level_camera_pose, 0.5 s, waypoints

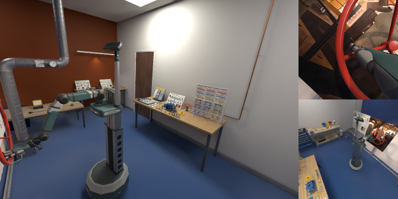R -1007 778 779, -37 84 -39, -55 -54 -64, 29, tips 55 104 74, 33 137 104, 13 160 92. Base. Camera 1711, 2 28 96, 100 -5 0
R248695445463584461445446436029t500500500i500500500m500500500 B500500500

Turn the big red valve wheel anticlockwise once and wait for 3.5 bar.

R229702467460586468433448447025i493506493m484486517
